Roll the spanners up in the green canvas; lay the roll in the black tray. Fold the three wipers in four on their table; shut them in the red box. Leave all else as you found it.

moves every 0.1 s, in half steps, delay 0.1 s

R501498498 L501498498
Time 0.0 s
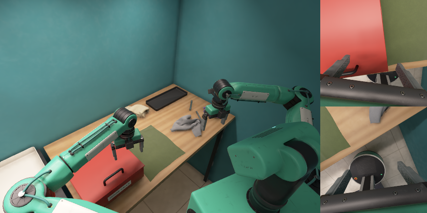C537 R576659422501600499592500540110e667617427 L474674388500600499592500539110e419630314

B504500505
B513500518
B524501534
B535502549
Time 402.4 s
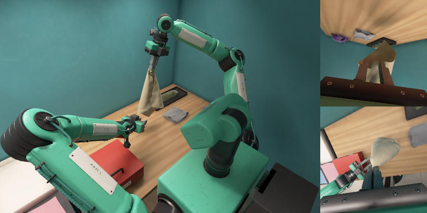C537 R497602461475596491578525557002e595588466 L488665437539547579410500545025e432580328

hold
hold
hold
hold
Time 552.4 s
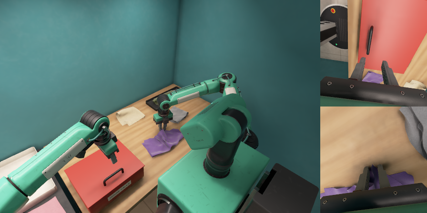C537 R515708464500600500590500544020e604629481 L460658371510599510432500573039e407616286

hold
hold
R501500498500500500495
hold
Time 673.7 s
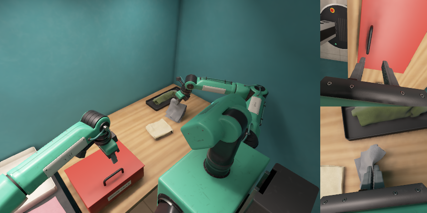C537 R538684504472593525571502570004e643639469 L460658371510599510431499573040e409609284

R477450475
R475454474503500499500
R476456472
R477458471
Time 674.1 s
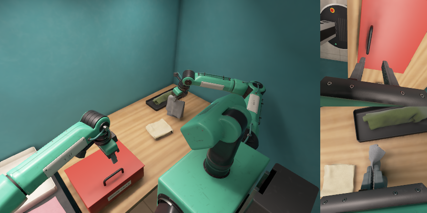C537 R533674499473593526571501570004e638635471 L460658371510599510431499573040e409610284

R478458467500502500500
R477460464
R478460463501502498500
R480464463
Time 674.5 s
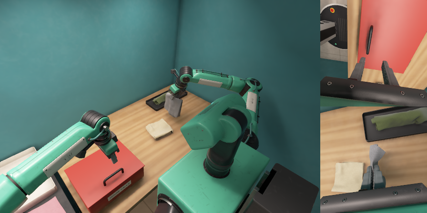C537 R528666492474593527572501569004e633631474 L460658371510599510431499573040e409610284

R485472466
R488478474
R493484483
R496492489
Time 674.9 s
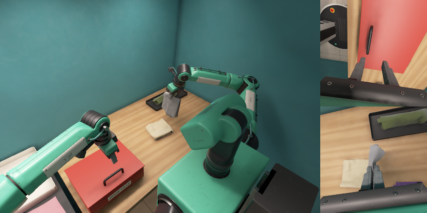C537 R525661487474593527572500569004e630629475 L460658371510599510431499573040e409610284

hold
hold
R501498498
hold
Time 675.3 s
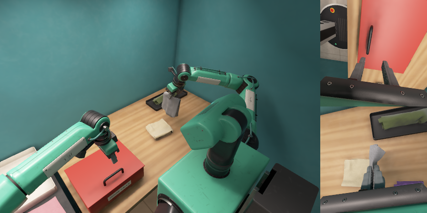C537 R525661486474593527572500569004e629629475 L460658371510599510431499573040e409610284

hold
hold
hold
L495500488504500497500
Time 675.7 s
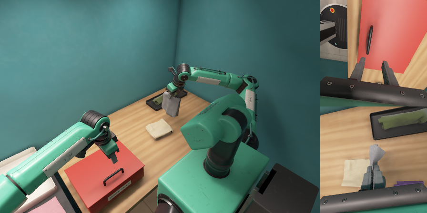C537 R525661486474593527572500569004e629629475 L460658371510599510431499573040e409610284

L491504478508500493500
L486510469512500488500
L485516466515500483497
L488520470516500481500
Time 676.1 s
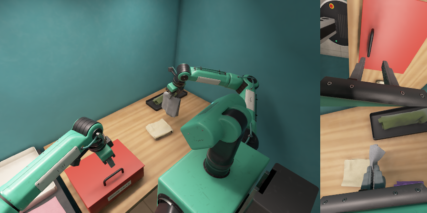C537 R525661486474593527572500569004e629629475 L457661366518597518431499573038e409618271

L494522477518500482500
L499526484517500484500
L501530489517500484500
L504532493517500484500
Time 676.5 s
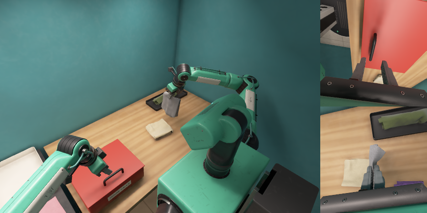C537 R525661486474593527572500569004e629629475 L457667362531590530431500572037e411629258

L504534495517500484500
R501498498502502501500 L504536500514500485497
L509538504511500487500
R503498499500500500500 L516542512
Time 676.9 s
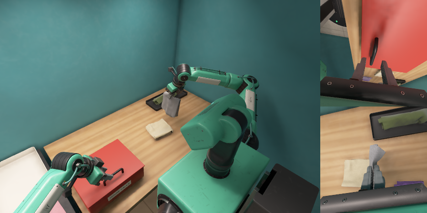C537 R524661486474593528573500568004e629629475 L458675362541583539431500572034e414636250

R503498499 L522540518503500499500e489496522
L520532519
L515522514
L509512504
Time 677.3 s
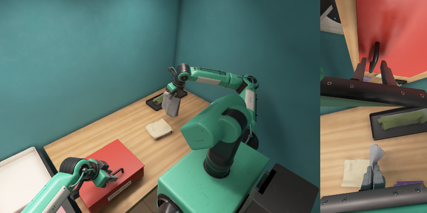C537 R525661486474593527573500569004e629629475 L461682366541582540431500572034e412636255

L504504500
hold
L501498498500500500497
hold
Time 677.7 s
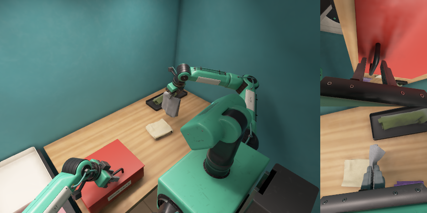C537 R525661486474593527573500569004e629629475 L462683366541582540431500572030e412636255

L501498498500500500497
hold
L501498498500500500497
hold
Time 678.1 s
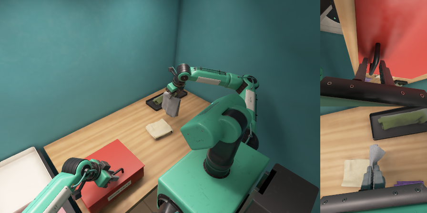C537 R525661486474593527573500569004e629629475 L462683366542582540431500572024e412636255

L503498499500500500497
hold
L501498498500500500497
hold
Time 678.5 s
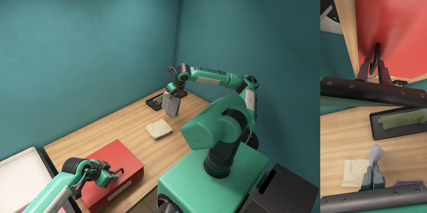C537 R525661486474593527573500569004e629629475 L462682366542582540431500572018e412636255

L501500498500500500497
hold
L503498499502500501497
L501498498
